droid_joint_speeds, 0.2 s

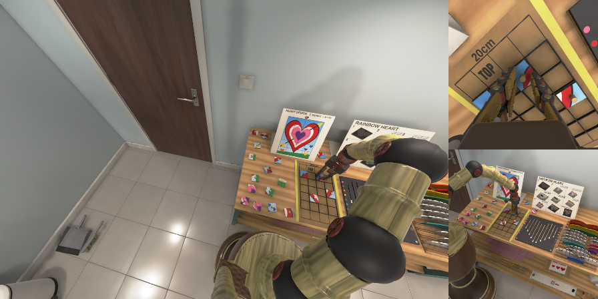R joints 20 34 30 77 0 39 9, 633 -217 24, 0 0 -100, -49 -87 0, 27. Torso joints 254. Base. Camera 46 215 902, 52 21 -83, 36 -93 0

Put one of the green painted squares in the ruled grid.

[-0.01, -0.08, 0.00, 0.05, 0.00, 0.03, 0.01, 0.80, 0.000, 0.000, 0.000, 0.00]
